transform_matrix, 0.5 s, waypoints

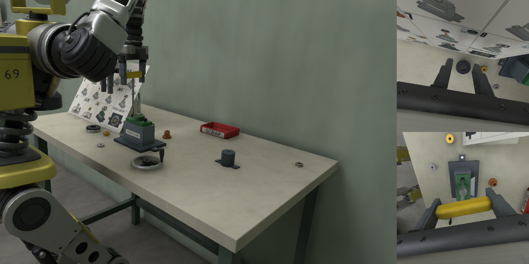R 361 46 229, 0 0 -100, 98 20 0, 83. L 390 260 159, 0 0 -100, 0 -100 0, 38. Base. Camera -297 -838 388, 72 62 -30, 66 -74 6
right matrix: -0.200 0.980 0.001 0.361 0.980 0.200 0.000 0.046 -0.001 0.000 -1.000 0.229; gripper: 0.083
left matrix: 1.000 0.005 0.002 0.390 0.005 -1.000 0.001 0.260 0.002 -0.001 -1.000 0.159; gripper: 0.038
base: 0.000 0.000 0.000

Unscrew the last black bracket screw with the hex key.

right matrix: -0.298 0.955 0.001 0.361 0.955 0.298 0.000 0.046 0.000 0.001 -1.000 0.219; gripper: 0.073
left matrix: 1.000 0.005 0.002 0.390 0.005 -1.000 0.001 0.260 0.002 -0.001 -1.000 0.158
